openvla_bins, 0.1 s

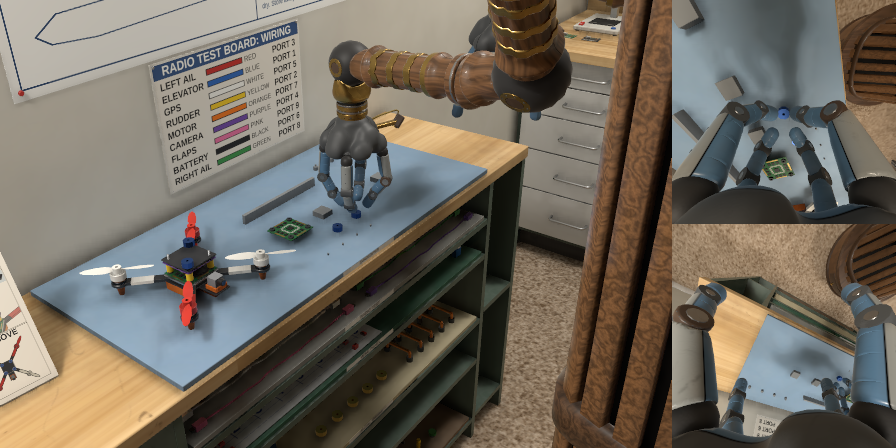R 343 -269 1546, 4 87 49, -83 30 -47, 195, tips 0 -110 179, 109 0 179, 0 109 179, -109 0 179. L 38 -52 1475, 4 87 49, 97 9 -22, 30, tips 0 25 179, 25 0 179, 0 -25 179, -25 1 179. Base. Camera 1598, -3 -87 -49

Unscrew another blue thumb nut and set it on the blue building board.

128 128 128 128 128 128 255 128 128 128 128 128 128 128 128 128 128 128 128 119 130 119 129 143 136 40 128 128 128 128 128 128 128 128 128 128 128 128 128 128 128
